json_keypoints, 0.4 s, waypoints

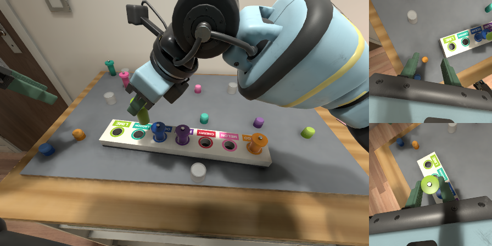R 452 151 167, 12 60 -79, 97 -23 -3, 35. L 439 366 177, 44 -25 -86, -50 -87 0, 49. Base. Head 10 46. Camera 218 14 372, 68 12 -72, 17 -98 0
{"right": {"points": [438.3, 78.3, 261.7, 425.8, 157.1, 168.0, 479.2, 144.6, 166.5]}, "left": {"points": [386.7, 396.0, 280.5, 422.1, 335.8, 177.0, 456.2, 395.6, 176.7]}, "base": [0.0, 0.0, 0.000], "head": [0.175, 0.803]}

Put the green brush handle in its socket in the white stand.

{"right": {"points": [443.6, 123.9, 208.5, 430.5, 201.6, 115.2, 475.0, 194.5, 113.9]}, "left": {"points": [379.4, 473.7, 284.9, 419.4, 417.1, 180.9, 448.7, 480.4, 181.1]}, "base": [-0.2, 0.0, 0.000], "head": [0.175, 0.801]}
